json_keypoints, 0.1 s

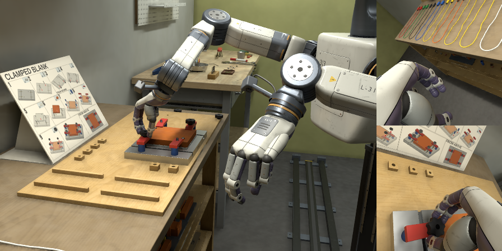R 619 -205 87, 2 -3 -100, 50 -87 4, 26, tips 15 26 124, 24 68 125, 6 67 125, -10 43 56, -22 42 51. L 505 413 166, 4 0 -100, -85 -53 -4, 32, tips 15 -23 124, 23 -70 126, 6 -70 125, -10 -40 66, -22 -39 59. Base. Camera 752 1081 494, -20 -94 -29, -98 20 3
{"right": {"points": [616.5, -201.6, 207.1, 607.3, -185.1, 86.4, 630.2, -225.2, 88.0], "thumb": [15.4, 26.2, 124.4], "index": [24.0, 67.9, 125.4], "middle": [5.6, 67.0, 125.5], "ring": [-9.8, 43.2, 55.7], "little": [-21.7, 41.6, 51.0]}, "left": {"points": [500.4, 412.3, 285.9, 483.1, 399.0, 165.1, 527.3, 426.6, 167.0], "thumb": [14.8, -23.3, 124.5], "index": [23.5, -70.4, 125.8], "middle": [6.2, -70.3, 125.4], "ring": [-10.0, -40.2, 65.7], "little": [-21.6, -39.4, 59.5]}, "base": [0.0, 0.0, 0.000]}

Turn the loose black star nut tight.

{"right": {"points": [616.6, -201.3, 206.9, 605.6, -182.7, 86.1, 631.2, -227.3, 87.8], "thumb": [15.4, 22.7, 124.4], "index": [24.0, 71.9, 125.4], "middle": [6.0, 71.0, 125.4], "ring": [-9.9, 43.4, 55.6], "little": [-21.2, 41.0, 51.2]}, "left": {"points": [500.0, 412.4, 286.2, 483.0, 399.2, 165.3, 526.8, 426.5, 167.2], "thumb": [15.0, -23.3, 124.5], "middle": [6.2, -70.3, 125.5], "ring": [-10.0, -40.2, 65.8], "little": [-21.5, -39.6, 58.8]}}
